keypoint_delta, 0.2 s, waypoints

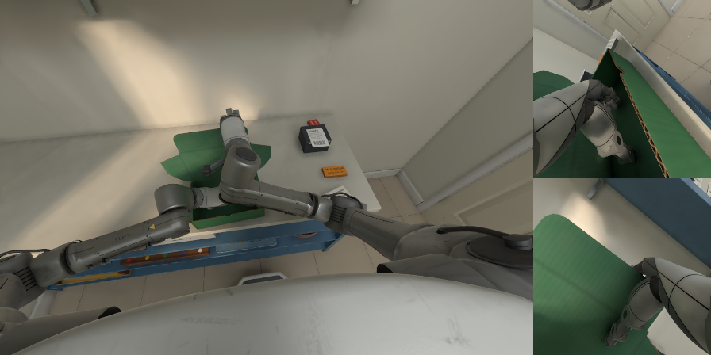R -118 439 461, -12 80 59, -18 -60 78, 104, tips 9 -11 133, 25 112 135, 6 112 136, -12 113 131. L -166 662 326, -4 93 36, -97 5 -23, 91, tips 10 2 133, 23 -105 135, 7 -104 135, -11 -105 131. Base. Head -8 56. Camera 1479, 0 83 56, 100 0 0

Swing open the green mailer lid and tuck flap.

R497514501495499509499491504t500500500m500499500r500500500 L498511501505499498496500497t500499500i502500500m500500500r500500500 B500500500 E500499
